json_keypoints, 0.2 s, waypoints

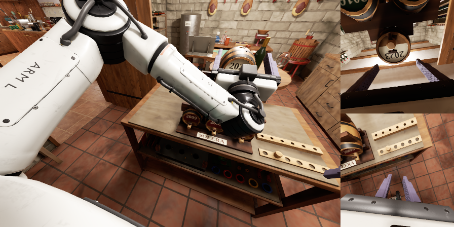R 413 -384 204, 24 -1 -97, -45 -89 -10, 38. L 601 -56 446, 97 -2 23, 2 100 0, 128. Base. Head 20 42. Camera 148 28 554, 70 25 -67, 34 -94 0
{"right": {"points": [384.9, -382.6, 320.5, 426.5, -358.0, 207.0, 400.4, -409.5, 201.1]}, "left": {"points": [484.5, -53.6, 418.4, 602.6, 18.4, 445.7, 600.0, -129.5, 446.0]}, "base": [0.0, 0.0, 0.000], "head": [0.349, 0.734]}

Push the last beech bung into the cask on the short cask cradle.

{"right": {"points": [414.6, -379.2, 280.6, 472.6, -352.0, 175.0, 455.7, -407.1, 167.6]}, "left": {"points": [444.8, -16.1, 430.8, 565.3, 56.5, 440.0, 562.1, -90.8, 454.0]}, "base": [0.2, 0.0, 0.000]}
